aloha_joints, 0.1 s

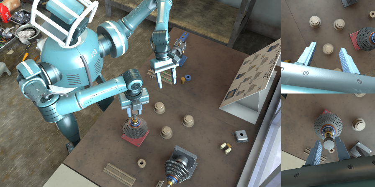R joints 114 6 -89 74 -68 99 -87, 448 35 190, 1 1 -100, 38 92 1, 34. L joints -15 129 37 119 -63 65 33, 425 237 207, 40 -11 -91, -27 -96 -1, 57. Torso joints 258. Base. Camera 973 -362 1172, -47 39 -79, 63 78 0
[-0.270, 2.256, 0.653, 2.071, -1.093, 1.127, 0.574, 0.52, 1.998, 0.098, -1.557, 1.299, -1.180, 1.723, -1.516, 0.30, 0.258, 0.000, 0.000, 0.000]

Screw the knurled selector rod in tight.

[-0.270, 2.256, 0.653, 2.070, -1.093, 1.127, 0.574, 0.52, 1.956, 0.094, -1.500, 1.295, -1.228, 1.763, -1.997, 0.31, 0.258, 0.000, 0.000, 0.000]
